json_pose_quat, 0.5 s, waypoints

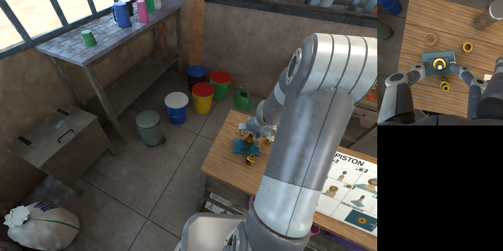R 603 -135 988, 36 -9 -93, -23 -97 1, 49, tips 0 -37 176, 30 124 157, 0 35 178, -30 125 157. Base. Head 4 50. Camera 17 162 1724, 64 4 -77, 7 -100 0
{"arm": {"position": [0.603, -0.135, 0.988], "rotation": [0.025, 0.975, -0.115, 0.189], "gripper": 0.049, "thumb": [0.000, -0.037, 0.176], "index": [0.030, 0.124, 0.157], "middle": [0.000, 0.035, 0.178], "ring": [-0.030, 0.125, 0.157]}, "base": [0.000, 0.000, 0.000], "head": [0.070, 0.874]}

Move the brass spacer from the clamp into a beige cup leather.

{"arm": {"position": [0.603, -0.136, 0.931], "rotation": [0.024, 0.975, -0.115, 0.189], "gripper": 0.050, "index": [0.030, 0.125, 0.157], "middle": [0.000, 0.036, 0.178], "ring": [-0.030, 0.124, 0.158]}}
